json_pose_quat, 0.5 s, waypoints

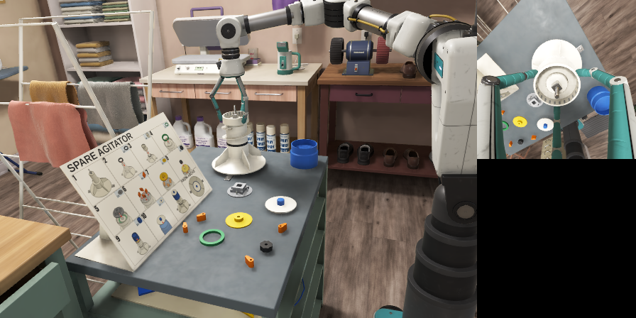R 652 -333 190, 0 0 -100, -93 -37 0, 86, tips 0 -48 199, 43 25 199, -43 26 199. Base. Camera 214 843 586, 32 -86 -41, -95 -32 -7
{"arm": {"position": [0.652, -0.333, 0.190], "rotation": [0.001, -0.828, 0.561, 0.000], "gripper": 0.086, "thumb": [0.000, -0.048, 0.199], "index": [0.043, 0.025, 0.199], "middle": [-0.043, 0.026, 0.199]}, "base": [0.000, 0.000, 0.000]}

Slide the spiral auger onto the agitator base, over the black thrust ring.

{"arm": {"position": [0.652, -0.334, 0.190], "gripper": 0.094, "thumb": [0.000, -0.052, 0.198], "index": [0.047, 0.027, 0.199], "middle": [-0.047, 0.028, 0.199]}, "base": [0.000, 0.001, 0.000]}
